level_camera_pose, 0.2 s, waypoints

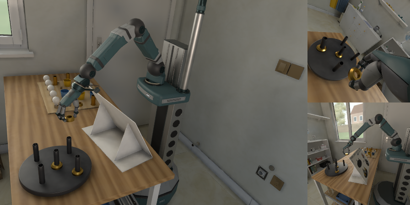R -321 609 954, 0 100 1, -64 0 -77, 40, tips 15 16 124, 21 72 125, 4 71 125. Base. Camera 796, 6 44 89, 99 -14 0
R420652488500600501436500423040t500500500i500500500m500500500 B500500500

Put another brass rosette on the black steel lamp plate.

R423655477500600500440500420025t501517497i500490498m500494498
